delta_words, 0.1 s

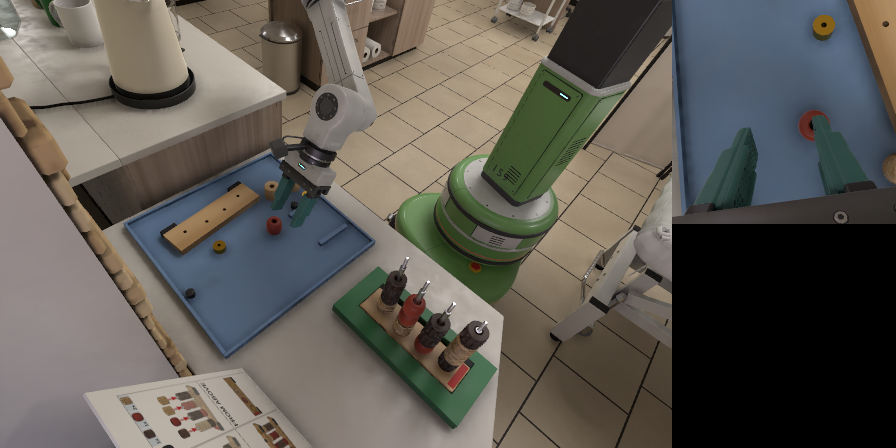R -35 563 487, -35 87 -35, -71 0 71, 48. Base. Camera 1366, 8 77 64, 99 -11 0

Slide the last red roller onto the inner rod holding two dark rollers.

R left 27 down 7 away 12 tipaway 0 B500500500
